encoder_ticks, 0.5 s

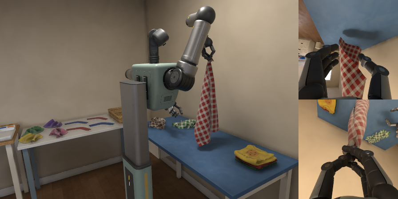R joints 161 12 -115 93 -75 44 50, 504 -45 1545, 41 0 -91, -41 89 -19, 0, tips 0 1 141, 23 -6 141, 0 15 149, -23 -5 141. L joints 94 80 -122 118 -30 22 -42, 427 223 1081, 12 -73 -67, 99 17 -1, 50, tips 0 34 145, 23 -33 147, 0 -33 147, -23 -33 147. Torso joints 922. Base. Camera -630 -1044 1559, 51 84 -21, 85 -53 -5
3875,2185,743,3102,1192,2551,2614,0,0,1,141,23,-6,141,0,15,149,-23,-5,141,3114,2954,663,3394,1707,2294,1575,50,0,34,145,23,-33,147,0,-33,147,-23,-33,147,922,0,0,2048

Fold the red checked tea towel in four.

3875,2185,743,3102,1192,2551,2614,0,0,14,133,23,-6,141,0,-6,140,-23,-5,141,3114,2954,663,3394,1707,2294,1575,50,0,35,145,23,-32,147,0,-32,147,-23,-33,147,922,0,0,2048
